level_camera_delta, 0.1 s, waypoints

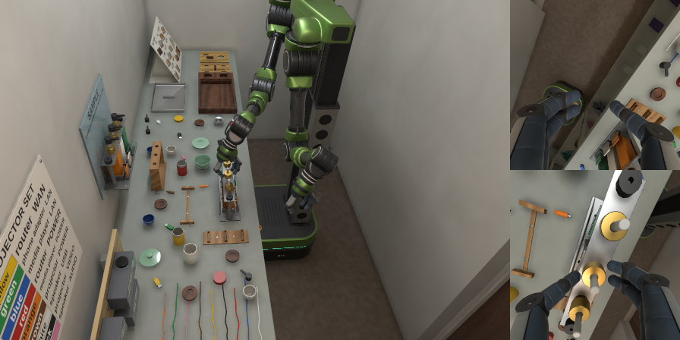R -40 1126 1151, 5 100 4, 85 -6 52, 38, tips 0 -29 145, 12 26 146, -12 26 147. L 238 1070 919, 0 100 0, -86 0 -52, 42, tips 0 30 146, 12 -29 146, -12 -29 147. Base. Camera 1288, 5 69 72, 100 -7 0

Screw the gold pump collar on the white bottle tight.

R499500499498450501489t500505500i500494500m500495500 L500500500500501500499t500500500i500500500m500500500 B500500500
